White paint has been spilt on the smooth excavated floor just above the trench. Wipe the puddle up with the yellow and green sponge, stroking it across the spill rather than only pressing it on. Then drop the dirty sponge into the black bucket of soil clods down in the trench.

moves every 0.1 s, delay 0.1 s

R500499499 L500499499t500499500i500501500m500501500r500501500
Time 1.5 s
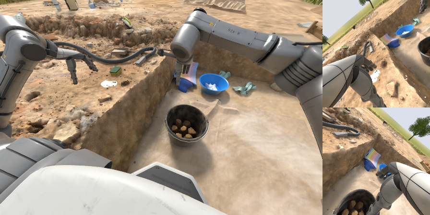C551 R526588368500600500535500594104t509490633i525612635m507613635r489613631e595539303 L406581361500600500465500406104t509510633i525388635m506387635r489387631e360582278

Lt501495501i501500500m500505500r500505500
Li502515503
Li505518504
Li504518503
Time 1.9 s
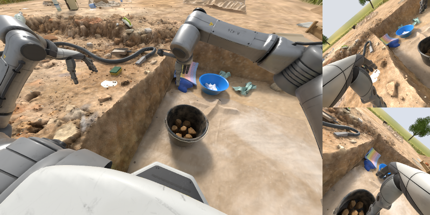C551 R526588368500600500535500594104t509490633i525612635m507613635r489613631e594539303 L406581361500600499465500406094t509505634i527397637m506392635r489391631e360583278

Li501518501
Li498517500
Li497517499
Li497517498
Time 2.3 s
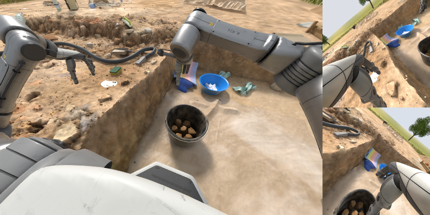C551 R526588368500600500535500594104t509490633i525612635m507613635r489613631e594539303 L406581361500600499465500406082t509505634i528421639m506392635r489392631e360583278

Li497517497
Li497516495
Li498512496
Li499508496
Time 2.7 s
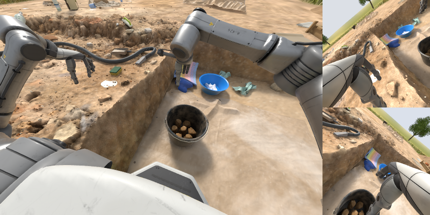C551 R526588368500600500535500594104t509490633i525612635m507613635r489613631e594539303 L406581361500600499465500406071t509505634i524443634m506392635r489392631e360583278

Li499506496
Li499505497
L501498499i499505496
L501497498i499504496
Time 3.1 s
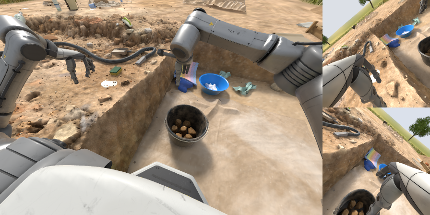C551 R526588368500600500535500594104t509490633i525612635m507613635r489613631e594539303 L406581361500600499465500406067t509505634i523451630m506392635r489392631e360583278

Li499503497
Li499503496
Li500503496
Li500503496
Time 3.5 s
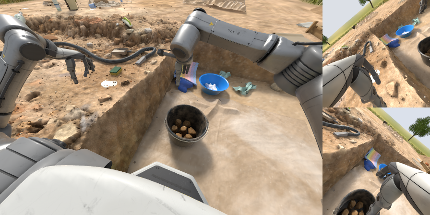C551 R526588368500600500535500594104t509490633i525612635m507613635r489613631e594539303 L407581361500600499465500406065t509505634i521456624m506392635r489392631e360582278

L500500501500499500500i500503496
L500503508501495499500i499503496
L500507516501490497500i500503496
L499512524501486496500i500502497
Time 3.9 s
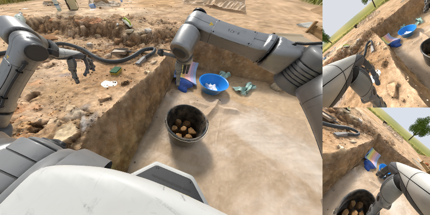C551 R526588368500600500535500594104t509490633i525612635m507613635r489613631e594539303 L406582364502600500470500405063t509505634i521460619m506392635r489392631e360582279

L498514529502483496500i500501498
L498514530503482496500
L499514530503482495500
L499515530502482495500
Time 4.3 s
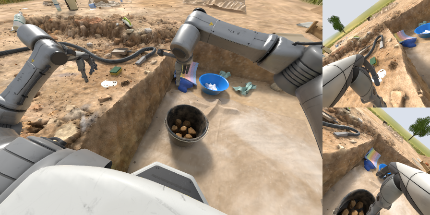C551 R526588368500600500535500594104t509490633i525612635m507613635r489613631e594539303 L406588376508600503495503400062t509505634i521462616m506392635r489392631e362584283

L499515530502481496500
L499515530503481496500
L499515530503482495500
L498515531503482495500
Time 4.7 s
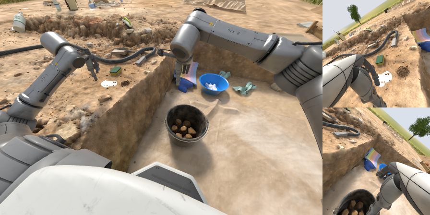C551 R526588368500600500535500594104t509490633i525612635m507613635r489613631e594539303 L405595390513599508523505403062t509505634i521462616m506392635r489392631e367587290

L499514531503481496500
L499513531503481496500
L499513531502482495500
L499512531502482495500
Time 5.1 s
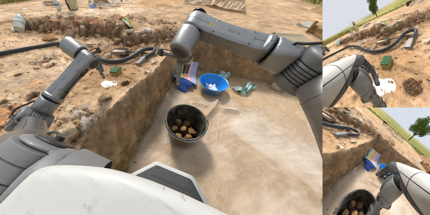C551 R526588367500600500535500594104t509490633i525612635m507613635r489613631e594539303 L405602404517597515549505413062t509505634i521462616m506392635r489392631e374592299

L499512532503481496500
L499511532503481496500
L500510532502481495500
L500509532502481495500
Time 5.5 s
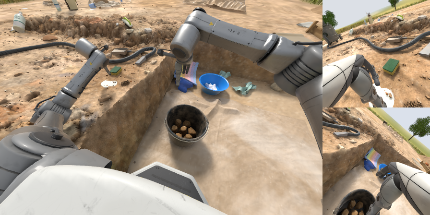C551 R526588367500600500535500594104t509490633i525612635m507613635r489613631e594539303 L404607418519596522571502429062t509505634i521462616m506392635r489392631e385596310

L500508533503482496500
L499507533503482496500
L499506532502482496500
L500505529502483496500
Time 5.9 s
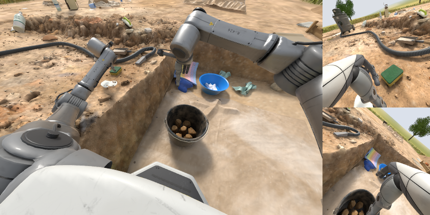C551 R525588367500600500535500594104t509490633i525612635m507613635r489613631e594539303 L403611433519594529587497451062t509505634i521462616m506392635r489392631e398596322

L500504524502486497500
L500503518502490498500
L500500512502493499500
L501499505501496500500
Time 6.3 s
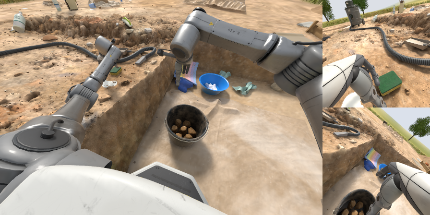C551 R525588367500600500535500594104t509490633i525612635m507613635r489613631e594539302 L403613443518592534594494467062t509505634i521462616m506392635r489392631e410592331

hold
hold
L499506507500499500500
L497515516499497500500
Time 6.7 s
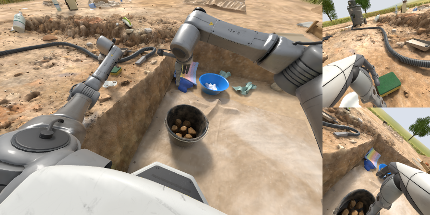C551 R525588367500600500535500594104t509490633i525612635m507613635r489613631e594539303 L403614444517592535595494470062t509505634i521462616m506392635r489392631e412591333

L497522520499496501500
L499525520499496501500
L500524515
L502519510
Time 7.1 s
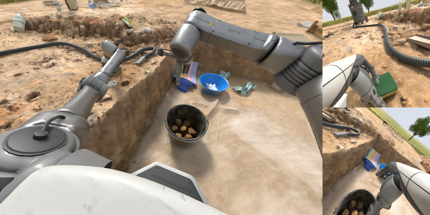C551 R525588367500600500535500594104t509490633i525612635m507613635r489613631e594539302 L402624453515593534597494475062t509505634i521462616m506392635r489392631e422585339

L502515506
L502510503
hold
L501499498500499500500
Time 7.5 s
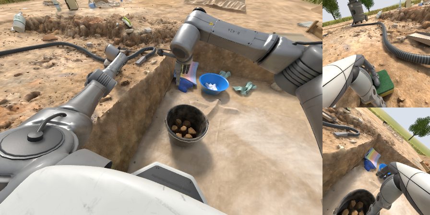C551 R525588367500600500535500594104t509490633i525612635m507613635r489613631e594539302 L402631456514593534597494475062t509505634i521462616m506392635r489392631e432580343

hold
L501498498
hold
hold
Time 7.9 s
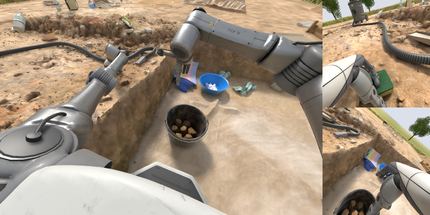C551 R525588367500600500535500594104t509490633i525612635m507613635r489613631e594539302 L402631456514593534597494476062t509505634i521462616m506392635r489392631e434578344

hold
hold
Lt502486500m500515500r500513501
Lt504477501m500516500r500517501
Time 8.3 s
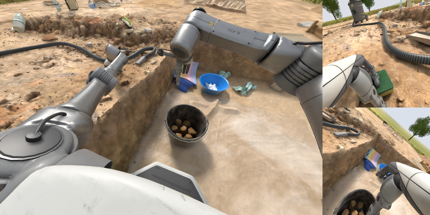C551 R525588367500600500535500594104t509490633i525612635m507613635r489613631e594539302 L402631456514593534597494476061t510504634i521462616m506393635r489393631e434578344

Lt504478500m500515500r500517501
Lt503485499m500513500r500516499
Lm500512500r500514499
Lm500512500
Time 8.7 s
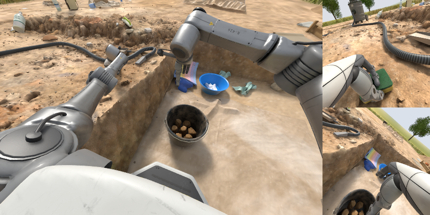C551 R525588367500600500535500594104t509490633i525612635m507613635r489613631e594539302 L402631456514593534597494476028t513482634i521462616m506413636r489414632e434578344

hold
hold
hold
hold
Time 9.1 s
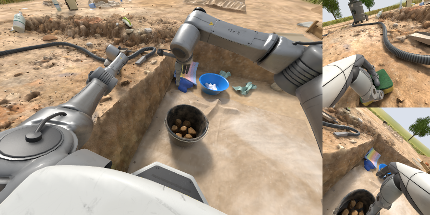C551 R525588367500600500535500594104t509490633i525612635m507613635r489613631e594539302 L402631456514593534597494476025t513482634i521462616m506419636r489419632e434578344

hold
L501492496
L501486494500501500500
L501483489500504501500
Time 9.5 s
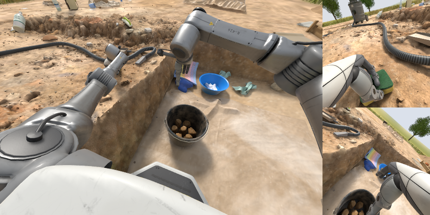C551 R525588367500600500535500594104t509490633i525612635m507613635r489613631e594539302 L402629456514593534597494476025t513482634i521462616m506419636r489420632e433579344

L503484484501509501500
L502488479501514501500e458527475
L502493476500517501500
L503496474500519501500
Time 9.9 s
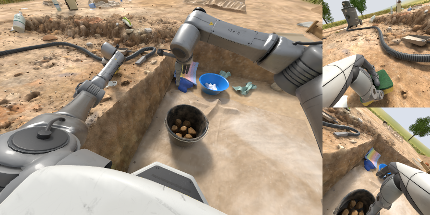C551 R525588367500600500535500594104t509490633i525612635m507613635r489613631e594539302 L403623449517593533592497461025t513482634i521462616m506419636r489420632e417590335

L503497475500519501500
L503498475500519501500
L504498476500520500500
L503498476500520500500
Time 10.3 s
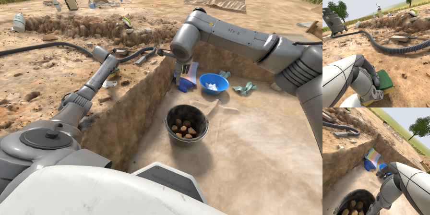C551 R525588367500600500535500594104t509490633i525612635m507613635r489613631e594539303 L405623438523593527578499437025t513482634i521462616m506419636r489420632e402597324

L503498475500519501500
L503498475500519501500
L503498476500519501500
L503498476500519501500e476495479
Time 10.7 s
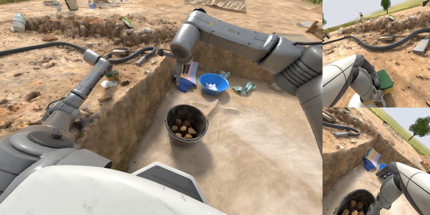C551 R526588367500600500535500594104t509490633i525612635m507613635r489613631e594539303 L406622427528594520557501418025t513482634i521462616m506419636r489420632e391600313

L503498476500519501500e476493479
L503498476500519500500
L504501477500519500500
L503506479500516501500
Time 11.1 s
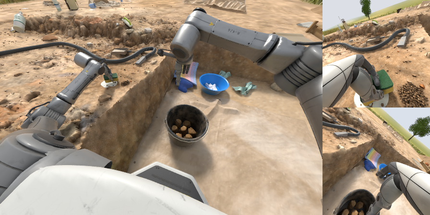C551 R526588367500600500535500594104t509490633i525612635m507613635r489613631e594539303 L408622417531594512532502405025t513482634i521462616m506419636r489420632e380598303

L502511482500513501500
L501513488500507500500
L501513494
L501511498
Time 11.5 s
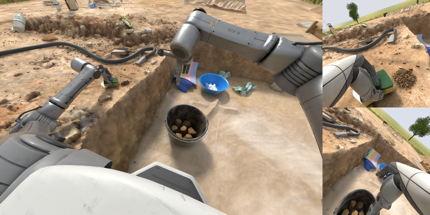C551 R526588367500600500535500594104t509490633i525612635m507613635r489613631e594539303 L409627410531595508517503402025t513482634i521462616m506419636r489420632e376597297

L500507499
L500503499
hold
hold
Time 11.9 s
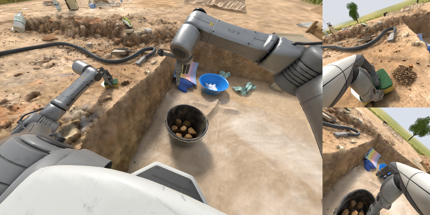C551 R526588367500600500535500594104t509490633i525612635m507613635r489613631e594539303 L408630410531595508517502402025t513481634i521462616m506419636r489420632e376599296

hold
hold
hold
L501500502
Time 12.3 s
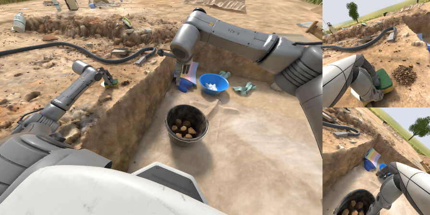C551 R526588368500600500535500594104t509490633i525612635m507613635r489613631e594539303 L408630410531595508517502402025t513481634i521462616m506419636r489420632e376599296

L499500512503500500500
L497499522505500501500
L495500528504500501500
L495499531t501493500
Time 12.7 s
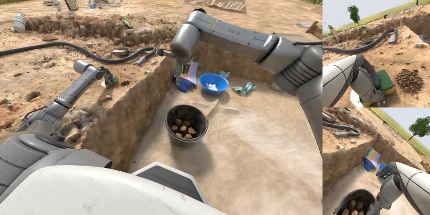C551 R526588368500600500535500594104t509490633i525612635m507613635r489613631e594539303 L408630417531594511517506402025t513483634i521463615m506420636r489420632e378599299

L495492530497500499500
L495487528492499499500
L496495523490499499500
L498507514490499499500
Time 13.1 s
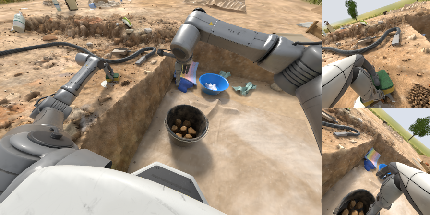C551 R526588367500600500535500594104t509490633i525612635m507613635r489613631e594539303 L405628429533594504517498401025t513482635i521462616m506420636r489420632e385593313

L501508497492500499500
L503501480495500500500
L505498467497500500500m500503499
L507499461500500500500
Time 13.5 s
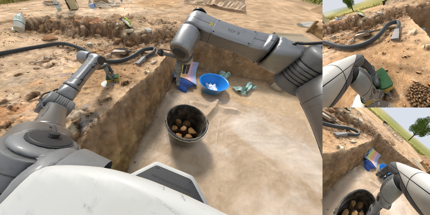C551 R525588367500600500535500594104t509490633i525612635m507613635r489613631e594539303 L406630426534594494517487402025t513481635i521462616m506419636r489420632e388590317

L507500461505500501500
L505499465510500501500
L496490478509500499500
L485483490505501498500
